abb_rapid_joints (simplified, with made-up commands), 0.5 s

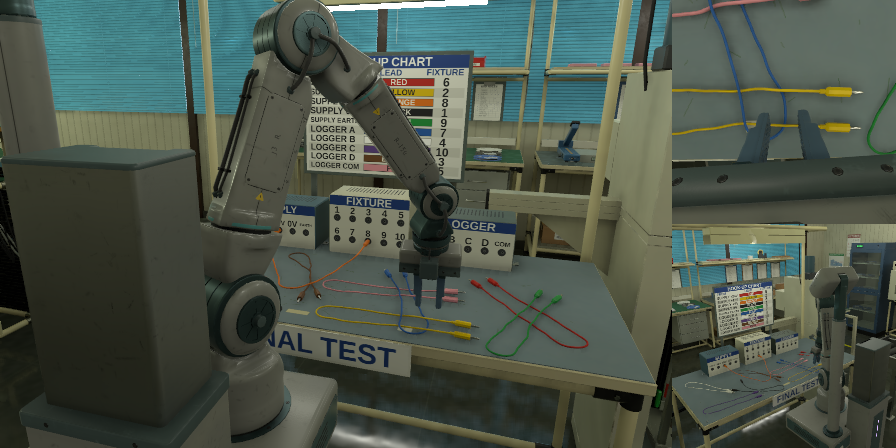R joints 25 14 -19 127 24 33 -63, 387 -252 60, 21 0 -98, 2 -100 0, 28. Torso joints 414. Base. Camera -499 -311 466, 93 26 -28, 27 -96 0
MoveAbsJ [25.2,14.3,-18.5,126.9,23.7,32.9,-63.1], v10, fine, tool0;
g_MoveTo 27.9;
Set_torso [414.0];
Set_base [0.0,0.0,0.0];

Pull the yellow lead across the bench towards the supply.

MoveAbsJ [28.4,18.3,-15.2,129.0,29.7,27.0,-69.3], v60, fine, tool0;
g_MoveTo 13.9;
Set_base [-0.1,0.0,0.0];
